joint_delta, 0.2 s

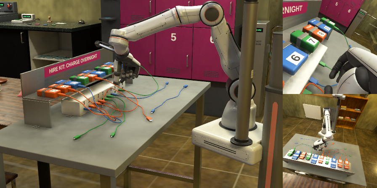R joints -41 17 94 -66 90 96, 583 261 910, 16 7 -98, 40 -92 0, 9, tips 25 45 155, 25 89 156, 9 61 105, -14 57 94, -30 56 84. Torso joints 360. Base. Camera -864 1466 1401, 70 -66 -28, -68 -73 0

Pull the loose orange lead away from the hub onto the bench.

R497514496502492512499t500499499i500500500m499500500r500500500l500500499 B500500500
